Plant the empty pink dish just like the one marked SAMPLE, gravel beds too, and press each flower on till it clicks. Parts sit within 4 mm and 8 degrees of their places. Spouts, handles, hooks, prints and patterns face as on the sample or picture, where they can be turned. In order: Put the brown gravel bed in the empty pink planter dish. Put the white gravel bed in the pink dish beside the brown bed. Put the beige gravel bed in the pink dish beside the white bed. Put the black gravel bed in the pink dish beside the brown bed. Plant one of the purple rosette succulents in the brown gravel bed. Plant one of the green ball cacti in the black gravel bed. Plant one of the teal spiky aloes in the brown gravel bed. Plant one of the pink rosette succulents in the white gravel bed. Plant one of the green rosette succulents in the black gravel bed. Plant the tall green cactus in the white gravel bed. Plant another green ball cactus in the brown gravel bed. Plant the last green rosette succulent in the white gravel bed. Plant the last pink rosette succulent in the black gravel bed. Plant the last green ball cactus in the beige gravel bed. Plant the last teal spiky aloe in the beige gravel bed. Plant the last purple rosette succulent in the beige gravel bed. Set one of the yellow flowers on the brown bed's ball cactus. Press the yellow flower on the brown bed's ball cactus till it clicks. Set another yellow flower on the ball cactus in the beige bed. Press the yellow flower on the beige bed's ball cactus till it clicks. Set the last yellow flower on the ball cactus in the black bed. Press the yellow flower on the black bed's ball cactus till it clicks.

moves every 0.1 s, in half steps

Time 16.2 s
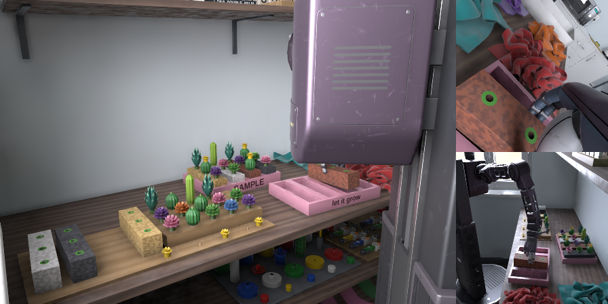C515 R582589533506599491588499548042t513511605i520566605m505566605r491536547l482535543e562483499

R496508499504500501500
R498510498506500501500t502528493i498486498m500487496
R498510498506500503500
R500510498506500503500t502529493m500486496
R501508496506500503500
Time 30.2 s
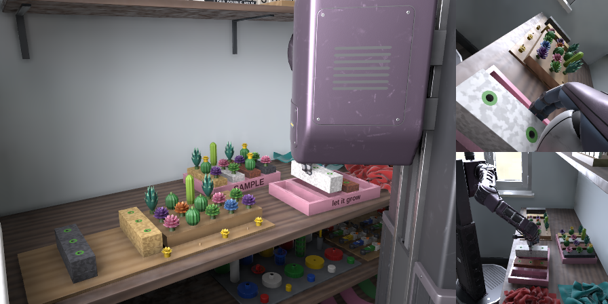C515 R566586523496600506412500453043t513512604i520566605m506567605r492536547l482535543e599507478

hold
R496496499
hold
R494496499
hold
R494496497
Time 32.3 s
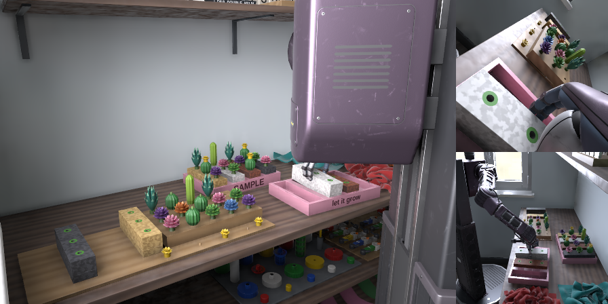C515 R567591523494599509411498455043t512511604i520566605m506567605r492536547l482535543e599510477

R498510498494500497500
R498510498494500497500
R498510500494500497500
R498510500495500495500
R498508500495500495500
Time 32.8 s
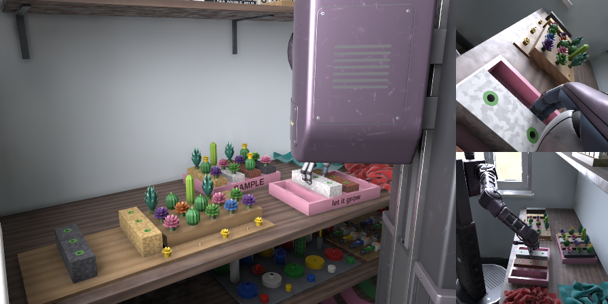C515 R567594523497600504411499455043t512512604i520566605m505567605r492536547l482535543e595513480

R496508499e489520504
R498508500
R498508498
R498508498
R496504497
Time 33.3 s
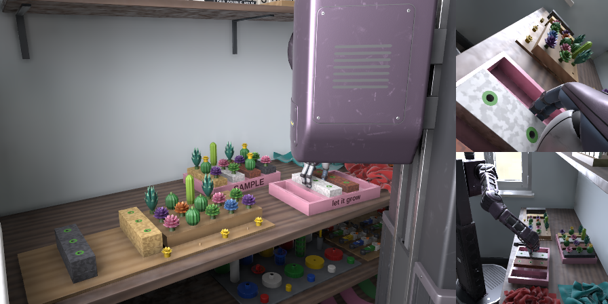C515 R566597524497600502411499455043t513512604i520566605m505567605r492536547l482535543e594517480

hold
Rt504527494i499487498m499486496
hold
R498500498t503525494i499488498m500487496
Rt501511499i499495500m500494499
R498498498t500499500i500501500m500501500
R498496498t500497500i500502500m500502500
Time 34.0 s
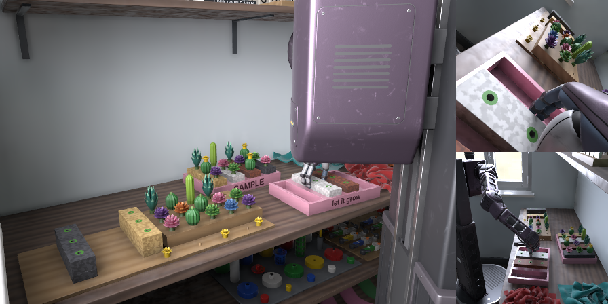C515 R566597523497600503411499455045t513510605i520567606m505568605r492536547l482535543e593517480

R498496498t500496500i500504500m500504500
R498486498t500493500i500507500m500507500r500499502l500500501
R498472498t500496500i500505500m500505500r500498505l500498505
R496452497i500501500m500502500r500500504l500499504
R494432497500498500500t500501500m500499500r500500502l501498503
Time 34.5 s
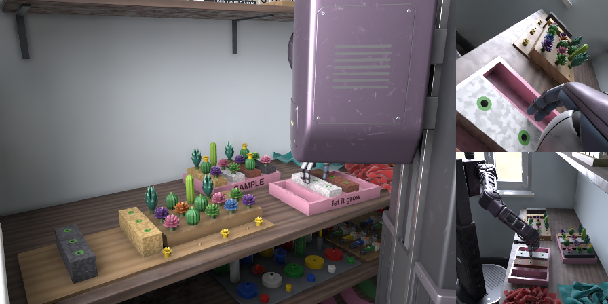C515 R566591524497600503411499455057t513504605i520574606m505574605r492534551l482534546e596513480

R470430483r500500502l501499502
R439444465l501499502
R411462451r500500502
R401478447500498500500r500500502l500500501
R398490444l500500501e487474516
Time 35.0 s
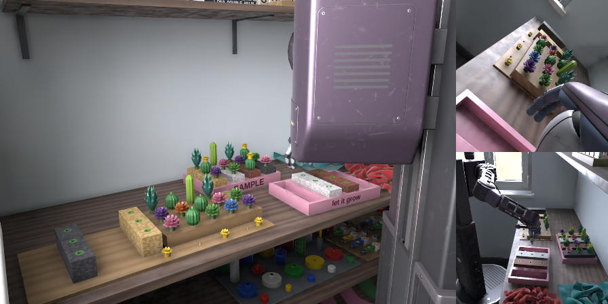C515 R551579515498600503411499454055t513505605i520573606m505573606r492534554l482532549e600501478

R398496444498498500500e478482525
R396500444r500500501e470484532
R398500444
R398500442500498500500
R398500444
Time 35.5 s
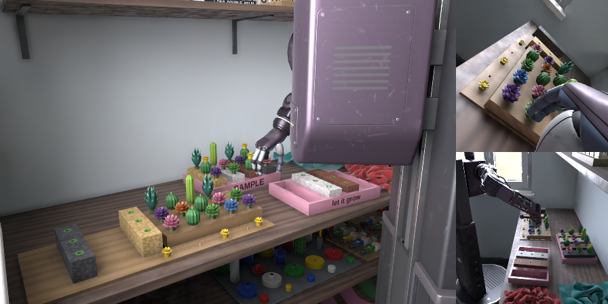C515 R525579501498600502412500453055t513505605i520573606m505573606r492534555l482532550e591496486

R398500444498496500500
R399500447
R397500446500498500500
R398500444500498500500
R396500440
